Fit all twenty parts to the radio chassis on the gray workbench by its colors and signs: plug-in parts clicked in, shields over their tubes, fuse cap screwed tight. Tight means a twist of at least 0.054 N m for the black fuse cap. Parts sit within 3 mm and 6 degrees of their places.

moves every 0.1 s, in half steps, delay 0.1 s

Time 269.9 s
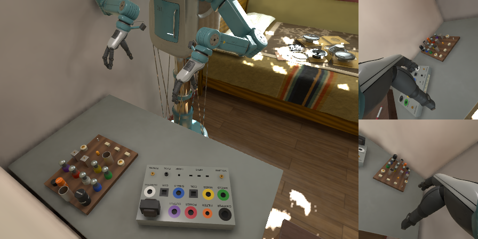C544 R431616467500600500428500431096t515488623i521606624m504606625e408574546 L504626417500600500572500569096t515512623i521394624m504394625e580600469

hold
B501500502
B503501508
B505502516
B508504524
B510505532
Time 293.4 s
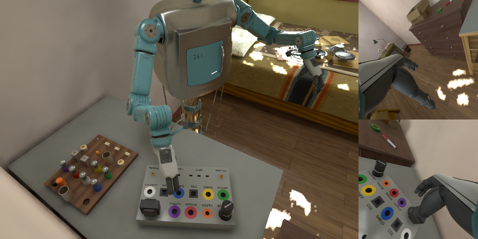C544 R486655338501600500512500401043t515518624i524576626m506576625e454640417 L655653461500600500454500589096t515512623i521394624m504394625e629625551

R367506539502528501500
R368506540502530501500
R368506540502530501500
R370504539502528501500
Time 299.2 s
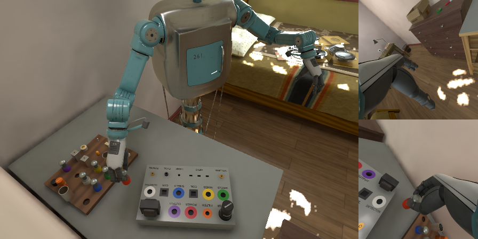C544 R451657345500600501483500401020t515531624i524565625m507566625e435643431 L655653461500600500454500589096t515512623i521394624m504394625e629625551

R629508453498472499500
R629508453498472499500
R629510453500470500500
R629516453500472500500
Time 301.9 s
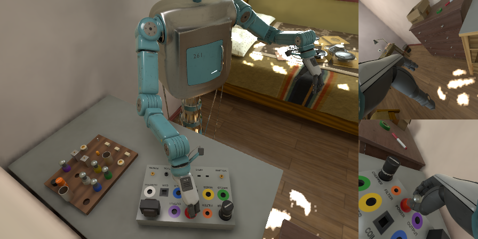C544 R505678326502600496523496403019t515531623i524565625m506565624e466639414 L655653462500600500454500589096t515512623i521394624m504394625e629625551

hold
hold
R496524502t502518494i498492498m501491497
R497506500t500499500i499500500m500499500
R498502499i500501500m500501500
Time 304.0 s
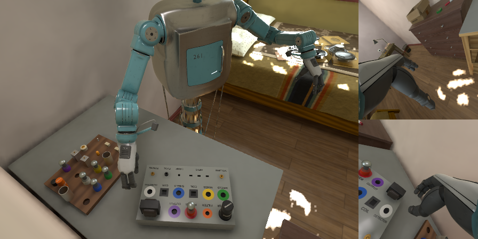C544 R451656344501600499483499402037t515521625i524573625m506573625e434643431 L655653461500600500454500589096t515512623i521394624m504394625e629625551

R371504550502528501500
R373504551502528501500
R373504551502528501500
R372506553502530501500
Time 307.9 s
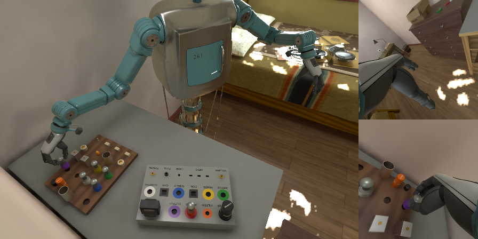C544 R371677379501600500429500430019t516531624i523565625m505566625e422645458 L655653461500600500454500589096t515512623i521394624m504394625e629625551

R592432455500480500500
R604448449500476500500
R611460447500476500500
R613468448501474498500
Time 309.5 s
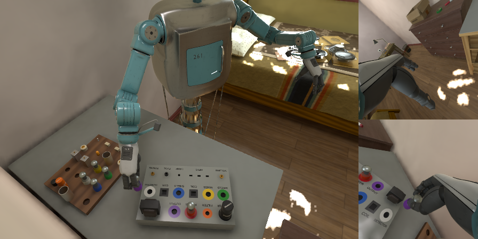C544 R463654337500600501491501400019t515531624i524565625m505566625e441639421 L655653461500600500454500589096t515512623i521394624m504394625e629625551

R611538457498476499500
R592558465498480499500
R567574475498486499500
R535566487
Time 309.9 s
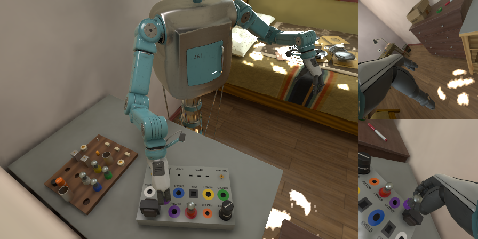C544 R486661328500600500507500400019t515531624i524565625m505566625e454637414 L655653461500600500454500589096t515512623i521394624m504394625e629625551

R511546496
R500524500500498500500
R499512502
hold
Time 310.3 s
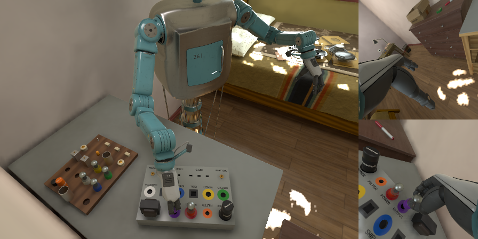C544 R491671327500600500511500401019t515531624i524565625m505566625e457639415 L655653461500600500454500589096t515512623i521394624m504394625e629625551

hold
hold
Rt501533485i497483494m501481492
hold
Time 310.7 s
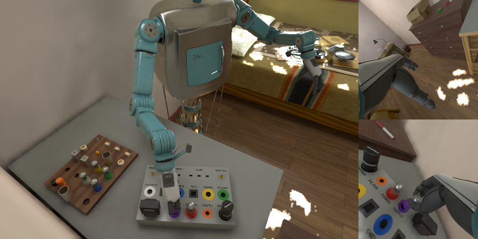C544 R491672327500600500511500401019t515531624i524565625m505566625e457639415 L655653461500600500454500589096t515512623i521394624m504394625e629625551

hold
R502506501
R502514501
R502522501
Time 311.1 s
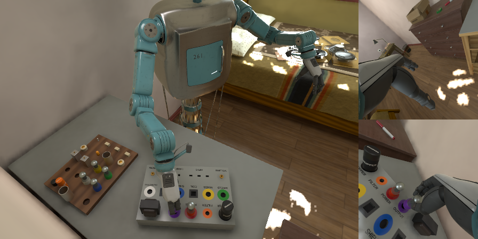C544 R491673327500600500511500401019t512531624i524564625m507567625e457639415 L655653461500600500454500589096t515512623i521394624m504394625e629625551

R500528500t506533485m499480491
R500532503
R499534504
R498536506
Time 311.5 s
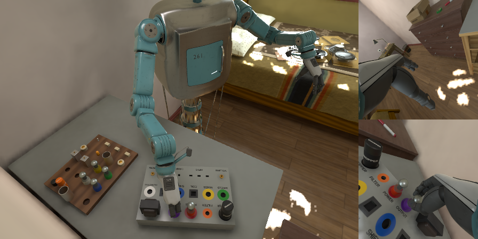C544 R491678327500600500511500401019t512531624i524564624m507567625e458640416 L655653461500600500454500589096t515512623i521394624m504394625e629625551

R498544509
R498546509t508535484i498485495m499482492
hold
hold
R499524504507500500500t503518494i498492498m499490497
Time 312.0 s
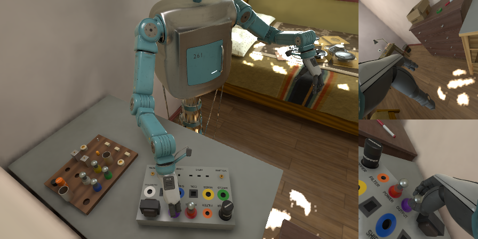C544 R491678327501600497511497401018t512532623i525563624m507567624e458641417 L655653462500600500454500589096t515512623i521394624m504394625e629625551

R500506500t499500500i499500500m500499500
R501502498t500499500i499501500m500500501
R500502500t500499500i500502500m500501500
Rt500499500i500502500m500502500
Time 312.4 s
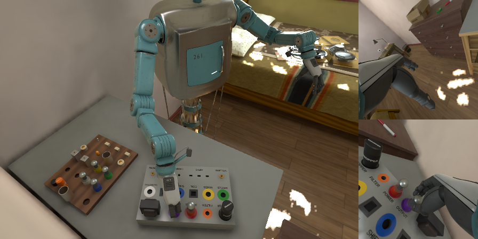C544 R491678327501600500511500401022t511529624i524564625m507568625e458641416 L655654461500600500454500589096t515512623i521394624m504394625e629626551

R500496500t500498500i500503500m500502500
R500476500t502491500i499507500m500506500
R496454502t503492501i499508501m500507500
R478440509500506500500t503495501i500504501m500504500
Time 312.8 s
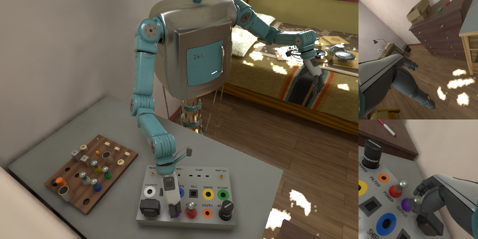C544 R491676327500600501511501401029t512526624i524569625m507571625e458640416 L655653461500600500454500589096t515512623i521394624m504394625e629625551

R458438518500514500500i500501500m500499500
R426452537500522500500t501500500i500499500m500497500
R400470549500530500500
R387488559500534500500
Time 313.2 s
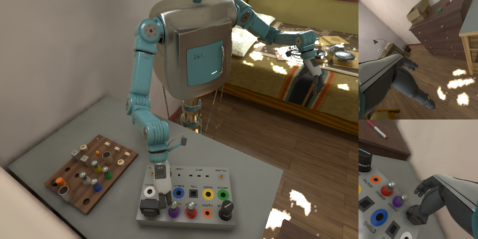C544 R482664331501600500502500400037t514521624i524573625m507574625e452640418 L655653461500600500454500589096t515512623i521394624m504394625e629625551

R384498563500536500500
R384504563502536501500
R386506564502536501500
R386508567502536501500
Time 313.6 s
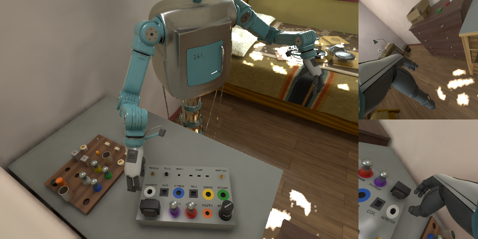C544 R458663344501600499477500403037t515521624i524573625m507573625e439644430 L655653461500600500454500589096t515512623i521394624m504394625e629625551

R387510569502536501500
R388514571502536501500
R394522570502534501500
R406538564502530501500
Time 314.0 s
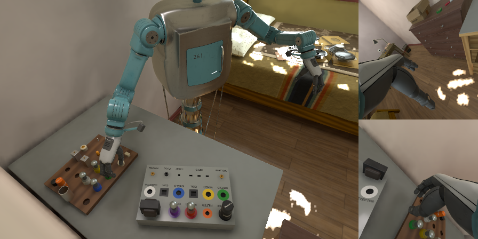C544 R435664358501600499453500412037t515521624i524573625m507573625e431647445 L655653461500600500454500589096t515512623i521394624m504394625e629625551

R422550553502526501500
R453548532502516501500
R482538514
R496522502500502500500
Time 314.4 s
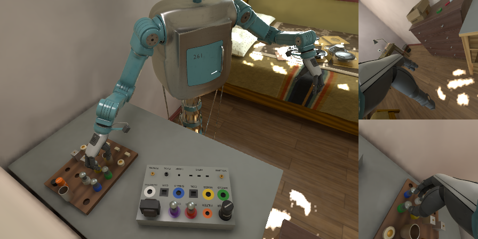C544 R419673369500600500438500422037t515521624i524573625m507573625e430649457 L655653461500600500454500589096t515512623i521394624m504394625e629625551

R500512500
hold
hold
hold
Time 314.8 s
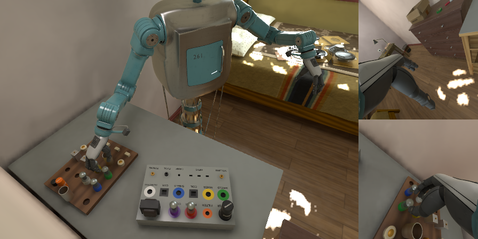C544 R418676369501600500437500422037t515521624i524573625m507573625e431650458 L655653461500600500454500589096t515512623i521394624m504394625e629625551

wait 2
R500526500
R500550500
R502550501e506504512
R503534500
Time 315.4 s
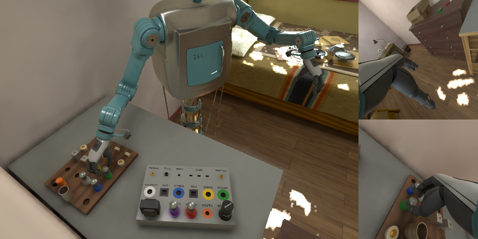C544 R418683369501600500437501422037t515521624i524573625m507573625e432651460 L655653461500600500454500589096t515512623i521394624m504394625e629625551

R500516500
R500506500
hold
hold
hold
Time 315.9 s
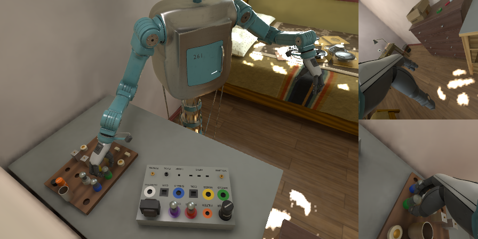C544 R418686369500600500437500422037t515521624i524573625m507573625e432651461 L655653461500600500454500589096t515512623i521394624m504394625e629625551

Rt500505500i500494500m500495500
Rt500511500i500488500m500489500
Rt500511500i500488500m500488500
Rt501504499i499497499m500498499
Rt502517494i498493497m499494496
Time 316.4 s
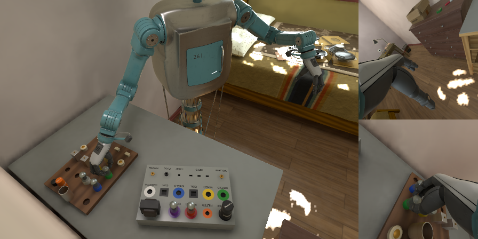C544 R418686369500600500437500422022t514527625i524564626m507565626e432651461 L655653461500600500454500589096t515512623i521394624m504394625e629625551

Rt504531487i498487494m499488493
Rt504536484i498483493m499484493
Rt504533485i497482493
R500488500t504534485i497481493m499483493
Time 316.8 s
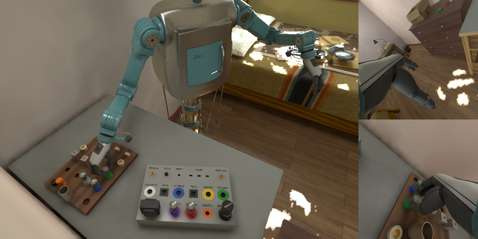C544 R418686369500600500437500422019t515530623i524564625m506565624e432651461 L655653461500600500454500589096t515512623i521394624m504394625e629625551

R500468500
R514448491500494503500
R537438478502486501500
R568442464500478500500
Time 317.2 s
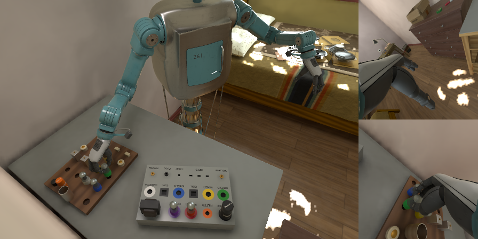C544 R422677367500600500441500419019t515530624i525563625m505565624e431650457 L655653461500600500454500589096t515512623i521394624m504394625e629625551

R592454452500470500500
R607468449500464500500
R614478449501462498500
R618484451500460500500
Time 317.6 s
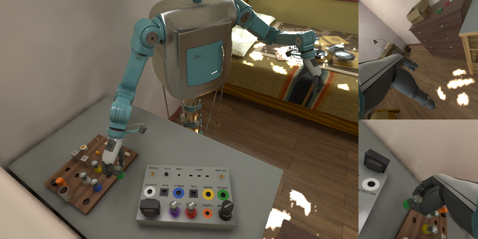C544 R440670359499600500459500409019t515530624i525563625m505565624e433649448 L655653461500600500454500589096t515512623i521394624m504394625e629625551

R618486454498460499500
R620488458500460497500
R622488462500460497500
R624488466498460499500
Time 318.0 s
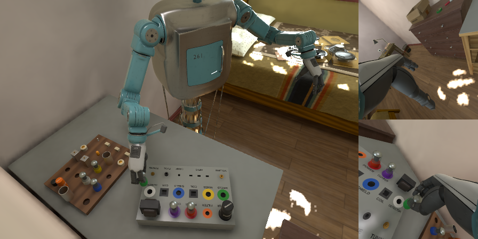C544 R465667349500600500487500401019t515531624i525563625m505565624e439647435 L655653461500600500454500589096t515512623i521394624m504394625e629625551

R625488472500462500500
R625486477500462500500
R626486480498460499500t503533485
R626488483500460497500
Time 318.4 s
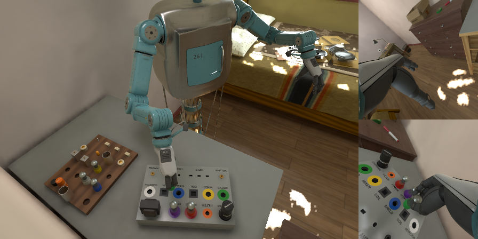C544 R492664343499600500515501401019t515531624i525563625m505565624e450645424 L655653461500600500454500589096t515512623i521394624m504394625e629625551

R625490487500462497500
R627494491498462499500
R626500496500462500500
R617514499500464500500
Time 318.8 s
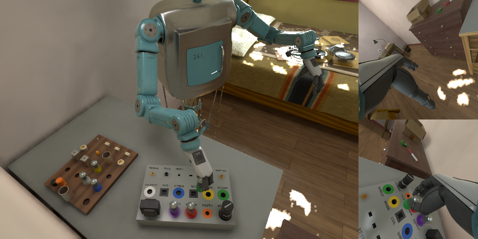C544 R518663341499600500542500409019t515531623i525563625m505565625e464641416 L655653461500600500454500589096t515512623i521394624m504394625e629625551

R599532502498470499500
R568542504500480497500
R532540501500490497500
R508528499
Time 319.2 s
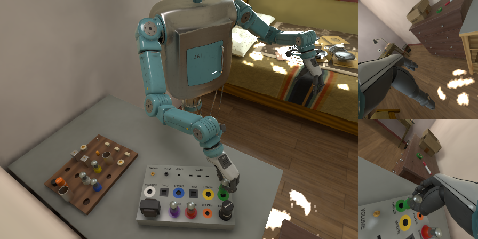C544 R537669341500600500559500419019t515531623i525563625m505565625e475637413 L655653461500600500454500589096t515512623i521394624m504394625e629625551

R500516500500500500500
hold
hold
hold
hold
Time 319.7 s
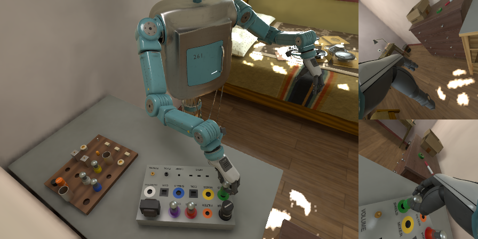C544 R537672341500600500559500419019t515531623i525563625m505565625e476638414 L655653461500600500454500589096t515512623i521394624m504394625e629625551

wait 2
R499508502
R500516503
R502524501
R500528500t503533485i495481493m501482492
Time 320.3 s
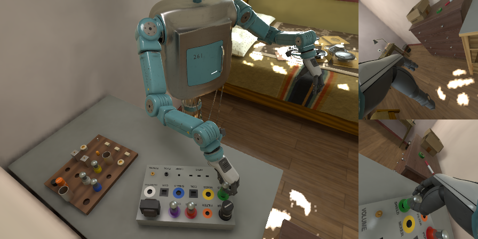C544 R537674342500600500559500419019t515531623i525563625m505565625e476638414 L655653461500600500454500589096t515512623i521394624m504394625e629625551

R499532502
R498534503
R495536506
R494546508
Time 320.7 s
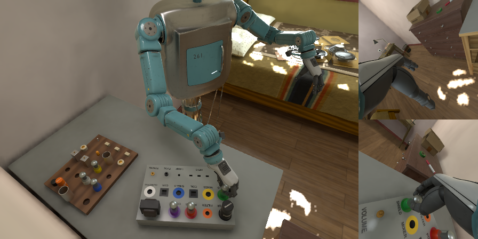C544 R537678342501600499559498419019t514530623i523564625m506565625e476639415 L655653462500600500454500589096t515512623i521394624m504394625e629625551

R494546508t505534485i498482494m499483493
R494546508
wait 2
R495524504t502518494i498491497m501491497
R497508500t500499500i499500500m500499500
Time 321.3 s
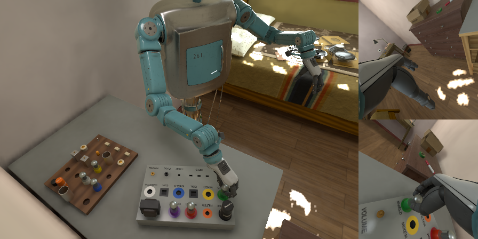C544 R537678342502600498559497419018t514531623i524563625m505565624e476640416 L655653462500600500454500589096t515512623i521394624m504394625e629625551

R498504499i500501500m500501500
R499502502t500499500i500501500
Rt500499500i500502500m500502500
R500496500t500498500i500502500m500502500
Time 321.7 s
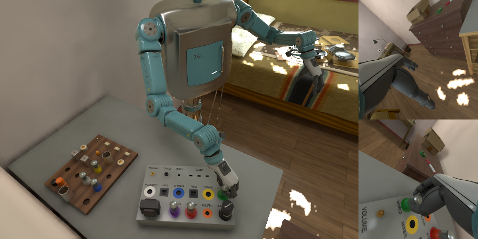C544 R537678342500600500559500419024t514528623i524566625m505567625e476639415 L655653461500600500454500589096t515512623i521394624m504394625e629625551

R500478500t500493500i500507500m500507500
R496454499t501494501i499507500m501508501
R477438497500502500500t501495501i499505500m501504501
R451436495500506500500i500501500m501499500
